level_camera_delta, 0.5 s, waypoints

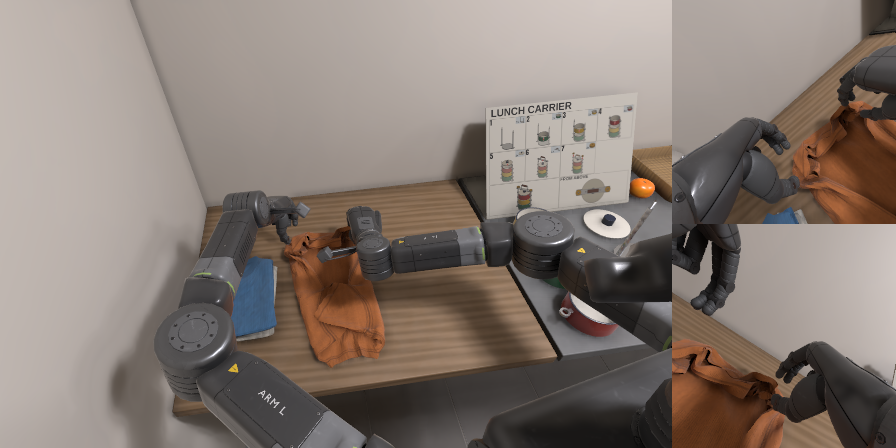R 17 698 699, -8 84 53, -6 -53 84, 23, tips 15 28 124, 23 65 126, 6 66 125, -9 40 66, -21 39 59. L -143 662 668, 11 99 10, -11 11 -99, 40, tips 15 -19 124, 23 -75 125, 7 -74 126, -10 -40 66, -21 -39 60. Base. Camera 764, -3 69 72, 100 4 0

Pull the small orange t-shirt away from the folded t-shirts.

R497535508515515496501t500500500i500500500m500500500r500500499l500500499 L500500500500500500501t500500501i500500500m500500500r500500499l499500499 B500500500
